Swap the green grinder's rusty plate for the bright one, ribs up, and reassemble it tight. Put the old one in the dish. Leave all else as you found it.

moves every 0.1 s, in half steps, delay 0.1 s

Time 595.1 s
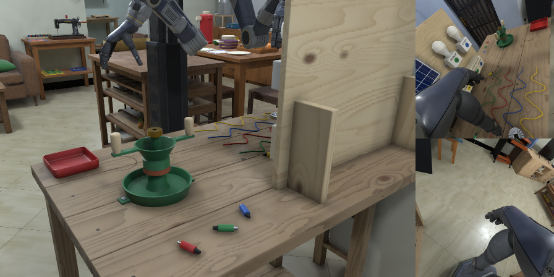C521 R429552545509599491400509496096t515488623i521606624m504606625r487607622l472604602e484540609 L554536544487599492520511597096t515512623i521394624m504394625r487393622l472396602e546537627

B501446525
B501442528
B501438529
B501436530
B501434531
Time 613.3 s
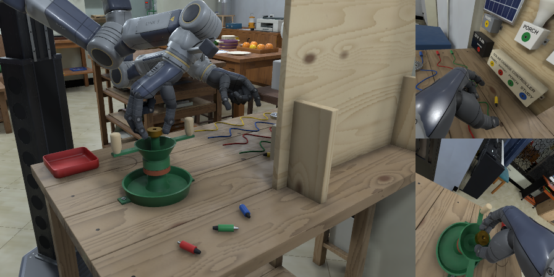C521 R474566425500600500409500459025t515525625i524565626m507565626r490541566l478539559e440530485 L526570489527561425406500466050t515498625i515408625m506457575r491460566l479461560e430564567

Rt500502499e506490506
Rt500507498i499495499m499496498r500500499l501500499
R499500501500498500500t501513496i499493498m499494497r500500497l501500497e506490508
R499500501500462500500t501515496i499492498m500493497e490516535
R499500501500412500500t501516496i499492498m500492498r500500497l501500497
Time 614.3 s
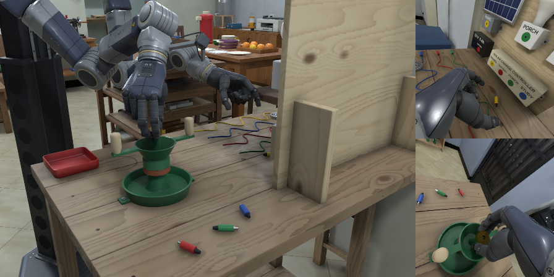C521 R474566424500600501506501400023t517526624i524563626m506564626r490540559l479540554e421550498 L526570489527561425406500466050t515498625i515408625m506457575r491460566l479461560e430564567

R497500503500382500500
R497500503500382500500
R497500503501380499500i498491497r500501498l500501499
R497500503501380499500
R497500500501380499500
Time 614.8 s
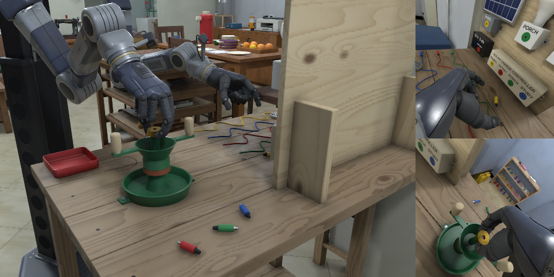C521 R474566425499600499592501461023t516526624i524563626m506565626r490542556l478541552e415555487 L526570489527561425406500466050t515498625i515408625m506457575r491460566l479461560e430564567

R497500500503380500500t499514496r499501499l500501499
R497500500503382500500
R497500500501398499500e531458426
R496498499501418499500
R497498500503428500500
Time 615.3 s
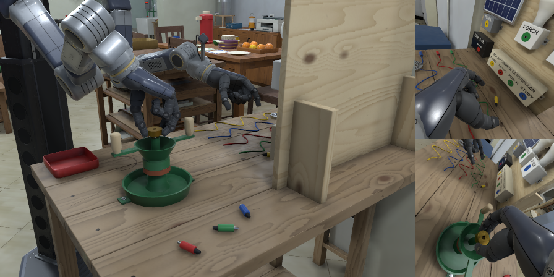C521 R474566425500600499583500556023t517526624i524563626m506564625r489543556l478542551e423546468 L526570489527561425406500466050t515498625i515408625m506457575r491460566l479461560e430564567

R499498499501434501500t498515496r500501500e489476429
R497498500500446500500e465490419
R496498499503456500500e460488424
R496500499503460500500e469478432
R497500500501462501500e476472439
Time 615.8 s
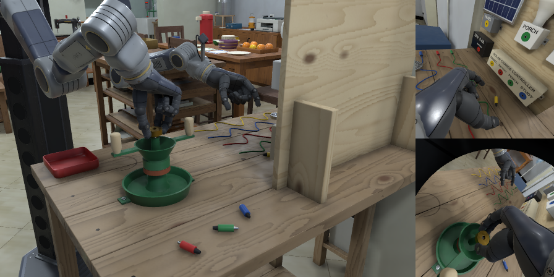C521 R474566425501600500546500589023t516526624i524563626m506564625r490543556l478542551e416541450 L526570489527561425406500466050t515498625i515408625m506457575r491460566l479461560e430564567

R497500500501462501500e484466445
R496500499501470501500e492470460
hold
Rt497515496i499492498
hold
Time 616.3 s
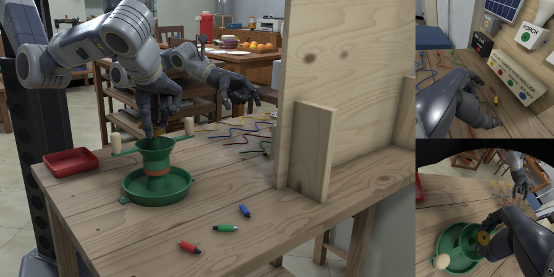C521 R474566425500600500527500596023t516526624i524563626m506564625r490543556l478542551e414536443 L526570489527561425406500466050t515498625i515408625m506457575r491460566l479461560e430564567

hold
Rt499507499i499496499m500496499
Rt501500500i499500500m500499500
Rt501498500i500502500m500501500
R499500499500508500500t501497500i500503500m500502500
R499500499500548500500t500496500i500504500m500503500
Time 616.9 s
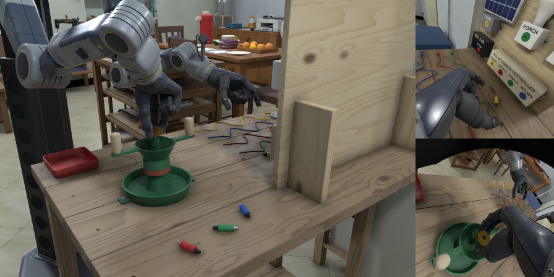C521 R474566425500600500529500596028t516523624i524566626m506567626r490543556l478542551e414537443 L526570489527561425406500466050t515498625i515408625m506457575r491460566l479461560e430564567

R499500501499594501500t500494500i500509499m500508499r500499502l500499501
R497498503500614500500t500497500i499509499m500508499r501496504l501498505
R497496503500618500500t500499500i500505500m500505500r500499505l500499503
R499498504500618500500i500501500m500501500r500499503l501499505
R501498504499618499500i500499500m500499500r500500502l500500503
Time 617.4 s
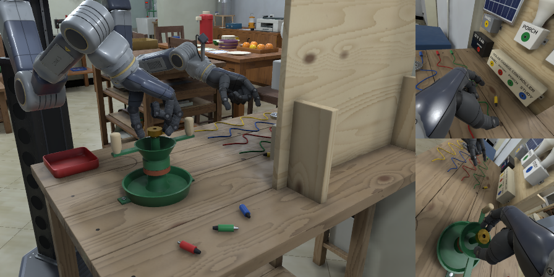C521 R474566424499600500596500526041t515519624i524575625m506575625r490541561l478540555e402554458 L526570489527561425406500466050t515498625i515408625m506457575r491460566l479461560e430564567

R500498503499618499500i500499500r500500502l500500502
R500496503500618500500r500500502l500500502
R500498503500618500500r500500502
R500498503499618501500r500500502
R500498503499618501500r500500502l501499501
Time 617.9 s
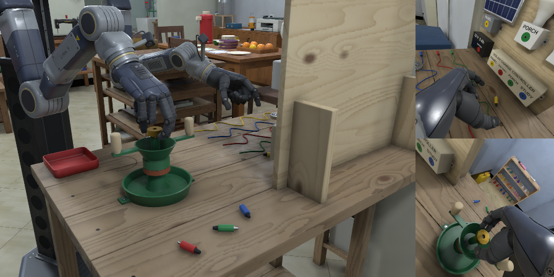C521 R474566424500600501566501425040t515519624i524574625m506574625r490541564l478540559e400560472 L526570489527561425406500466050t515498625i515408625m506457575r491460566l479461560e430564567

R501498501499618501500r500500502
R501498501499618501500
R499498501499616501500
R497496503499598501500
R497496503500580500500
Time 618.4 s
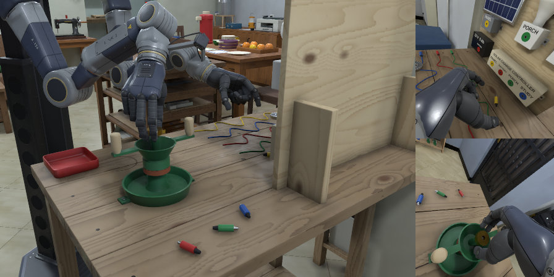C521 R474566424500600500468500405040t515519624i524574625m506574625r490540566l479539559e417552474 L526570489527561425406500466050t515498625i515408625m506457575r491460566l479461560e430564567

R497496500500572500500e568452526
R497496500500572500500e579440554
R499498504500576500500e583424555
R500500506500578500500e581408538
R500500506501556501500e555424518
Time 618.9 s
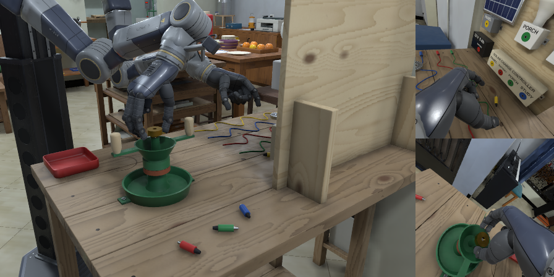C521 R474566424500600500413500450040t515519624i524574625m506574625r490541566l479539559e437534484 L526570489527561425406500466050t515498625i515408625m506457575r491460566l479461560e430564567

R499500504500524500500
hold
R496498499500500500500
hold
Rt500501500i500499500m500499500
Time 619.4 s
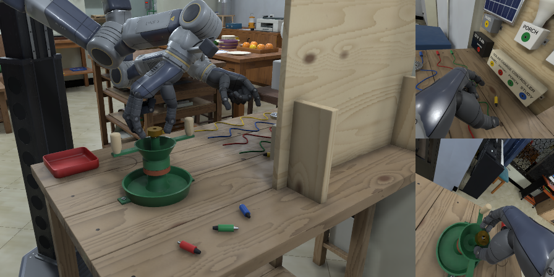C521 R474566425500600500409500459040t515519624i524574625m506574625r490541566l479539559e439530485 L526570489527561425406500466050t515498625i515408625m506457575r491460566l479461560e430564567

Rt500509500i500491500m500491500
Rt500512500i500488500m500488500e504492504
Rt500511500i500492500m500490500
Rt500502499i500501499m500501499e506492506
Rt500507497i499500498m500499497r500500498l500500498
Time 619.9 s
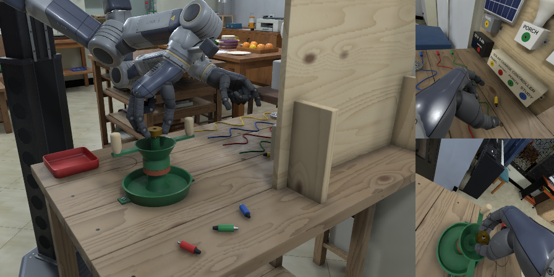C521 R474566424500600500409500459025t515525625i524565626m506566626r490541566l479539559e440529486 L526570489527561425406500466050t515498625i515408625m506457575r491460566l479461560e430564567

Rt501513496i499497499m500496497r500500497e506490506
R497498500500470500500t500510497i499497499m500496498r500500497l501500497e493508533
R497498500500420500500t500509498i500497500m500496499r500500497
R496498501500390500500t500508498r500500497l501501498
R496498501500382500500r500500497l500500498
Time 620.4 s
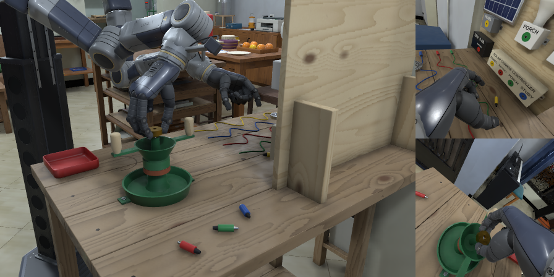C521 R474566424500600501439501421024t517527624i524565625m507566624r490540561l479540556e434538496 L526570489527560425406500466050t515498625i515408625m506457575r491460566l479461560e430564567

R497498500500382500500t499510498i499496499m499496499r500500497l500500498
R497498500500382500500t498512497m499495499l500500498
R497498500499380499500t498513497r500501498l500501498
R497498500499380499500t497513497r500501498l500501498
R497500500500382500500t497512497i500495499
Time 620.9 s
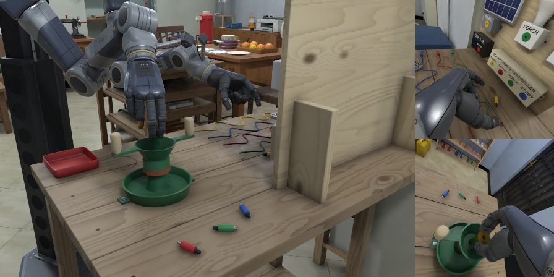C521 R474566425499600500545500411023t517527624i523565625m506566625r490541558l479541552e416554497 L526570489527560425406500466050t515498625i515408625m506457575r491460566l479461560e430564567

R497500500501382499500r499501499l500501499
R497500500501380499500l500501499
R497500500501380499500
R499500499501380499500t496512497r500502499
R499498499503382500500
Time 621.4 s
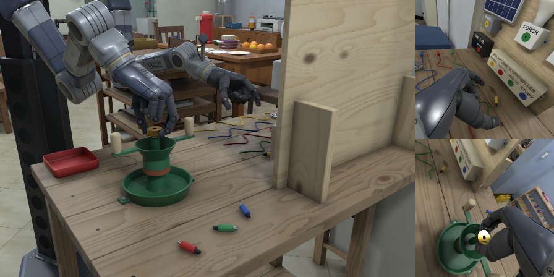C521 R474566425499600499600501501023t517527624i524564625m506566625r490542556l478542551e418552480 L526570489527560425406500466050t515498625i515408625m506457575r491460566l479461560e430564567

R499498499503398500500e533458425
R499498499501426499500
R499498499501444499500
R499498499503448500500
R501498499503450500500e494480446
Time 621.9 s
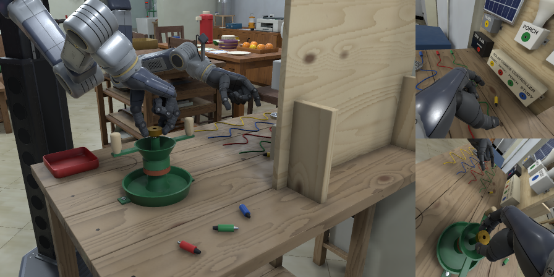C521 R474566425500600499575500566023t516527624i524564625m506566625r490543556l478542551e424544465 L526570489527560425406500466050t515498625i515408625m506457575r491460566l479461560e430564567

R501498499500452500500e469490429
R500498500500452500500e458488421
R500498500503454500500e463478424
R500500500503456500500e473470431
R500500500501456501500e483462441
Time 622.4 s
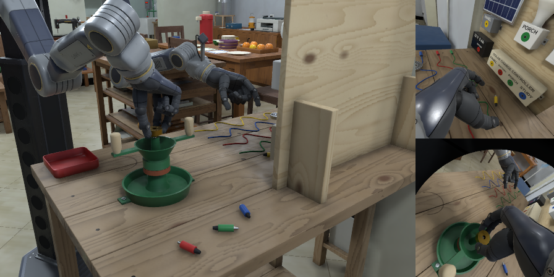C521 R474565425500600500540500592023t516527624i524564625m506566625r490543556l478542551e415540447 L526570489527561425406500466050t515498625i515408625m506457575r491460566l479461560e430564567

R499500501501470501500
R499500501500488500500e496486482
hold
Rt496512496m501495498
R500500500t496511497i499496499
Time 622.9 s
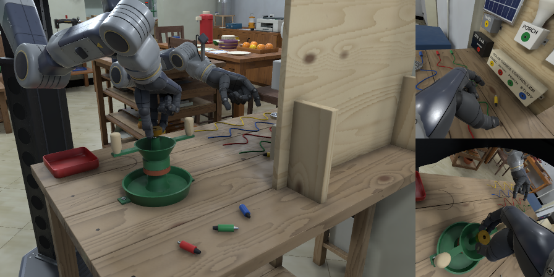C521 R474565425501600499526501597023t516527624i524564625m506566625r490543556l478542551e414536442 L526570489527561425406500466050t515498625i515408625m506457575r491460566l479461560e430564567

Rt498505499i500498499m500498499
R500500500501502501500t501500500i500501500m499500500
Rt501498500i500502500m499501500
Rt500497500i500503500m499503500
R499498501500536500500t500496500i500504500m500504500
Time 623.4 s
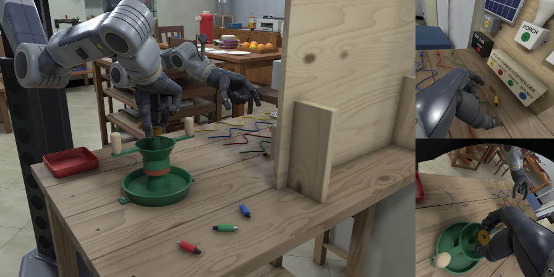C521 R474566425500600500526500596028t516525624i524567625m506568625r490543556l478542551e414536442 L526570489527561425406500466050t515498625i515408625m506457575r491460566l479461560e430564567

R497498503500584500500t499495500i500507500m500505500r500499502l500499501
R496498504500610500500i499506500r500498506l501498505
R497498503500618500500i499503500m501502500r500499503l500499504
R499498501500618500500r500499506l500499503
R500498503500618500500r500499505l500500502
